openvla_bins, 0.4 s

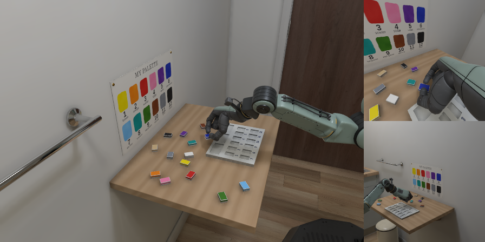R 101 55 982, -49 81 33, -19 -47 86, 7, tips 22 37 129, 24 71 131, 8 54 75, -14 52 67. Base. Camera 1375, -3 -87 -48

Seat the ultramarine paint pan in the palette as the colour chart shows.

196 102 170 130 194 165 0 128 128 128 128 128 128 128 128 128 128 128 128 128 128 128
